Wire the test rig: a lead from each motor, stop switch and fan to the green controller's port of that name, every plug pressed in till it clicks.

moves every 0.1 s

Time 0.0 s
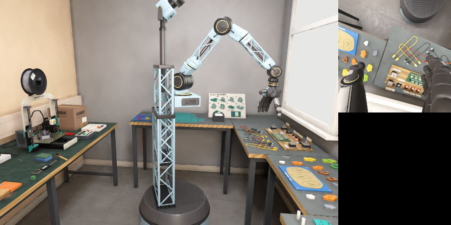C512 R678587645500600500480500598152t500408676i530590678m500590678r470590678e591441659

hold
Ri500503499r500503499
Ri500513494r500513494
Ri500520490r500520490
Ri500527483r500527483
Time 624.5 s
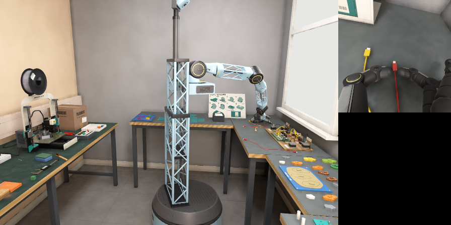C512 R735658845517567572599488489012t500482657i530624657m500517660r470625656e677527731

Rr500498502
hold
Rt500501501m500498500r500499501
Rt500504501m500495500r500500501
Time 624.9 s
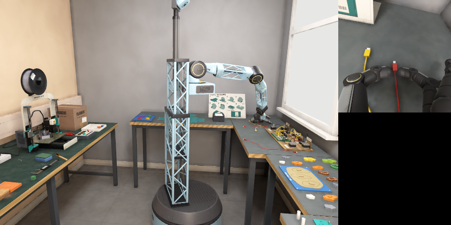C512 R735658845517567572599488488011t500482657i530624657m500516660r470625656e677528731

R501501500
Rt500504501m500495500
Rt500499500m500499499
Rt500501499i500498502m500495497r500498502
Rt500502498i500497503m500494497r500497502
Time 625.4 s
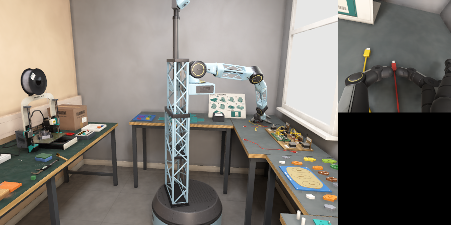C512 R735658845517567572599488488005t500484658i530624657m500513660r470625657e677528731

Ri500496504r500497503
R500501499t500503498i500495504
R500498499t500504498i500495504r500494505
R500494499i500495503m500494497r500495504e500490503
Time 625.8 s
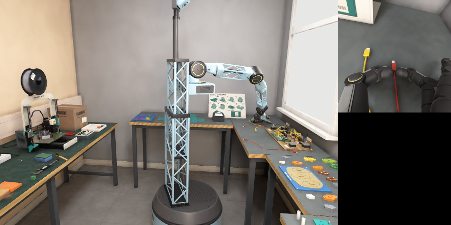C512 R735658845517567572598487488005t500484657i530618662m500512660r470623658e677527730

R500487500t500505498i500496503m500493497r500495504e501486502
R499483500t500505497m500492496r500495504
R500488500t500506497i500496503m500491496r500493505
Rt500507496i500493505m500490495r500492506
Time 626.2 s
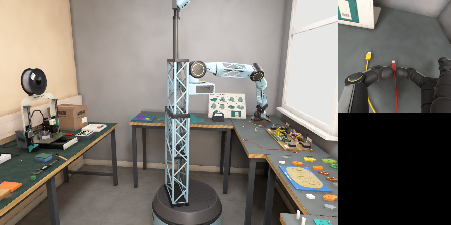C512 R736653845517567572598488488004t500484658i530614665m500512660r470616664e677522730

Ri500492505r500492505
Rt500508496i500492505m500488494r500492505
Ri500492505r500493504
R499497499t500509495i500492504m500487493r500492505
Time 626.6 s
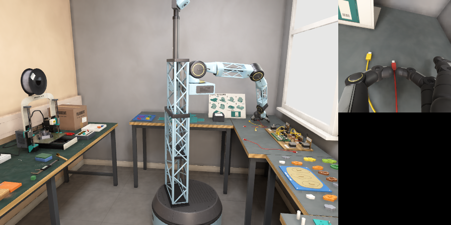C512 R735653845517567572599488488004t500484658i530605671m500512660r470606671e677522731

R497482497499500500500i500493503m500486492r500492504
R494466493498500501500i500494503r500493503
R491458489495499501500t500510494m500485491r500495502e499447499
R487460487493497502500i500497502r500497502e495441508
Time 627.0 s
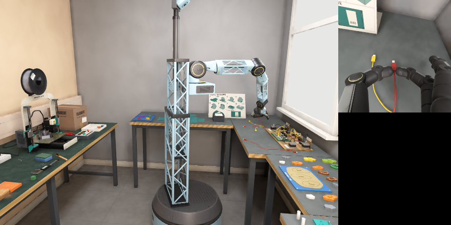C512 R733641842517570570599488489004t500485658i530597675m500512660r470597675e678508728

R486461486492497502500t500511493i500499500m500483490r500499501e490436517
R485462485491497502500i500501499r500501500
R485462485491496502500t500512492i500503498m500482489r500503498
R485462485491496502500i500505498r500504498
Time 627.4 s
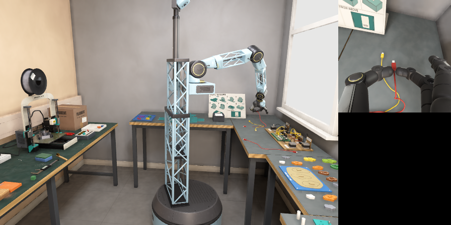C512 R727625836512577562599489495004t500485658i530597675m500512660r470597675e672482735

R485460483490496502500t500513492i500505498m500481488r500504498
R483457481489495502500m500480488r500504498
R480454479488494502500t500514491i500502499m500480487
R478452477488494502500
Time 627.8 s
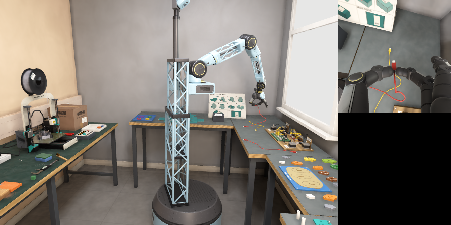C512 R720608827507586551600491503004t500485658i530602673m500512660r470602673e659457746

R476452473489494501500t500515490m500478486
R475455470490494501500i500499500r500499500
R474458468491494500500m500477485
R473461466493493499500t500516489i500498501m500476484r500498501
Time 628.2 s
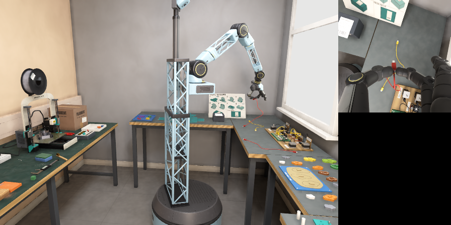C512 R709589815503592539599491512004t500485658i530601673m500512661r470601673e643436750

R471464463495493498500e465461489
R470468460496494497500t500517488i500498501m500475483r500498501e466463483
R469473458497494496500e469465474
R469476456499494496500i500498501m500474482r500498501e472468466
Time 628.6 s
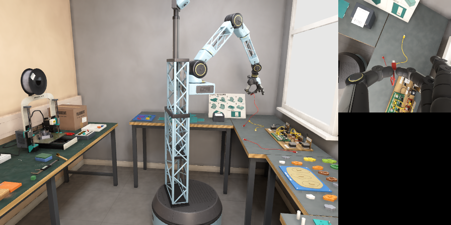C512 R697575798505593535597486521004t500485658i530599674m500512661r470599674e629419740

R470480452501495495500e472471464
R471482451502495494500t500518487i500497501m500473481r500497501e469474471
R474486452503495494500e470478478
R477489454503496494500t500519486i500498501m500472480r500497501e473482483
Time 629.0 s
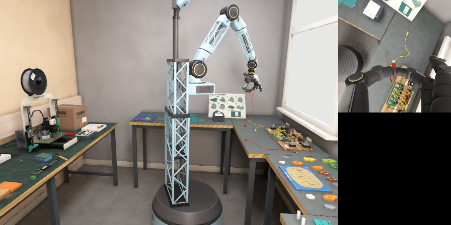C512 R685567778511591539593477528004t500485658i530596675m500512660r470596675e616408727

R481492455503497495500e477485486
R483494455504497495500e482489486
R484496454504497494500e487491480
R485497450504498494500
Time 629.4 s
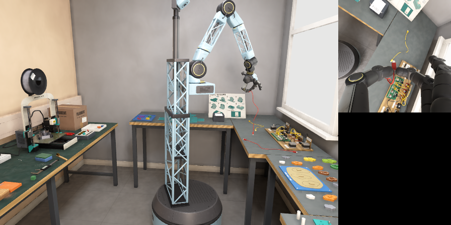C512 R677564758518588545589467530004t500485658i530596675m500512660r470595675e608403719

R486498450503498495500i500499501r500499501
R489500459502498496500
R493500474
R497500489
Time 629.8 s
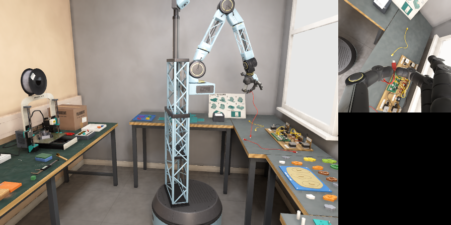C512 R673563741522584549587460530004t500485658i530595676m500512660r470594676e605401710

R499500497500500500500t500518487i500499500m500473482
Rt500515489i500497501m500478486r500497501
Rt500512491i500495502m500483490r500494502
Rt500509493m500487493r500496502
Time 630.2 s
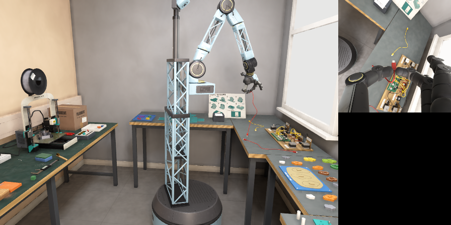C512 R673563740522584549586460530004t500485658i530592677m500512661r470592677e605401710

Ri500499500r500500501
Ri500502499r500503499
hold
hold
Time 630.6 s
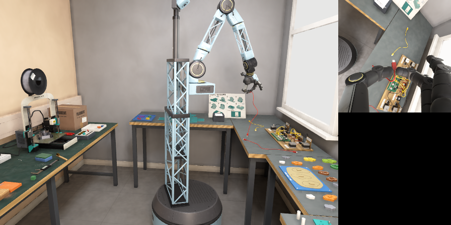C512 R673563740522584549587460530004t500486657i530592677m500513662r470592677e605401710

Rt500508496i500502499m500486491r500502499
hold
Rm500484489
hold
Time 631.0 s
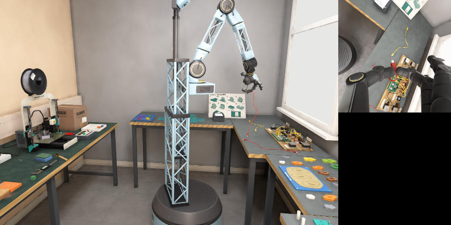C512 R673563740522584549587460530002t500488655i530594676m500513663r470594677e605401710

hold
hold
Rt500505498m500483488
hold
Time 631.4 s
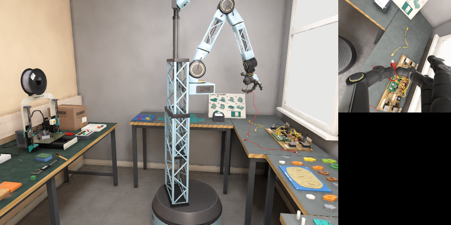C512 R673563740522584549587460530002t500488655i530594676m500513663r470594677e605401710

hold
hold
hold
hold
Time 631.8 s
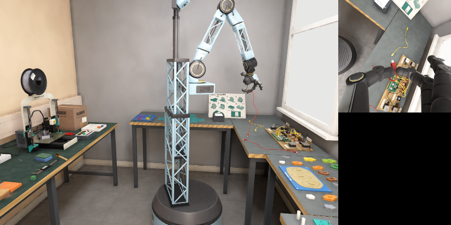C512 R673563740522584549587460530002t500488655i530594676m500513663r470594677e605401710

R501487500t500504499m500483487
R504479500500500501500
R513500501499502502500t500505499i500501500m500481486
R525530503499504503500t500505499m500482487
